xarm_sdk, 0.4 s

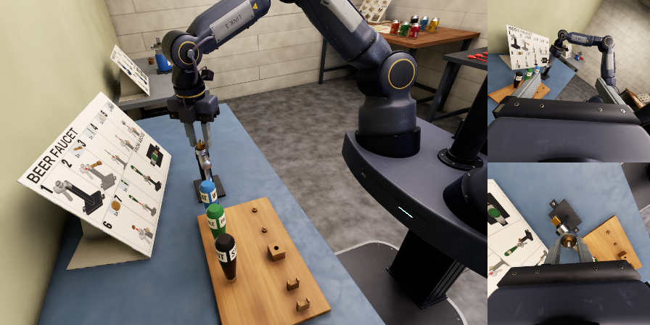R 561 -250 980, 0 0 -100, -82 57 0, 31. L 321 232 1192, 32 -95 -7, -84 -31 44, 110. Base. Camera 610 324 1320, -21 -78 -59, -95 31 -7
right.set_servo_cartesian([561.1, -249.7, 980.2, 180.0, -0.3, -124.9])
right.set_gripper_position(240)
left.set_servo_cartesian([320.8, 232.4, 1191.6, 99.1, -63.7, 10.4])
left.set_gripper_position(850)
base.move(0.0, 0.0, 0.0)

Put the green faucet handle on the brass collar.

right.set_servo_cartesian([561.4, -243.1, 1004.9, 179.9, -0.4, -115.5])
right.set_gripper_position(402)
left.set_servo_cartesian([320.9, 232.4, 1191.6, 99.1, -63.8, 10.4])
base.move(0.1, 0.0, 0.0)
